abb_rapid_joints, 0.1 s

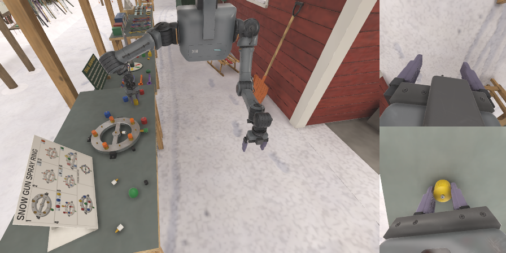R joints 75 51 137 115 60 -23 -107, -30 -536 27, 0 0 -100, 54 -84 0, 38. L joints 20 -1 -5 82 4 -102 2, 542 206 48, 0 0 -100, 0 -100 0, 94. Torso joints 527. Base. Camera 1157 -175 832, -73 4 -69, 8 100 -3
T_ROB_R: MoveAbsJ [75.4,51.3,137.2,115.2,60.3,-22.7,-106.9], vmax, fine, tool0;
T_ROB_R: g_MoveTo 38.2;
T_ROB_L: MoveAbsJ [19.8,-1.2,-5.5,82.3,3.7,-102.1,2.0], vmax, fine, tool0;
T_ROB_L: g_MoveTo 94.0;
Set_torso [527.1];
Set_base [0.0,0.0,0.0];

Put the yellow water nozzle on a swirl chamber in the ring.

T_ROB_R: MoveAbsJ [77.7,49.9,132.8,117.4,63.0,-21.7,-108.1], vmax, fine, tool0;
T_ROB_R: g_MoveTo 32.7;
T_ROB_L: MoveAbsJ [19.8,-1.2,-5.5,82.2,3.7,-102.1,2.0], vmax, fine, tool0;
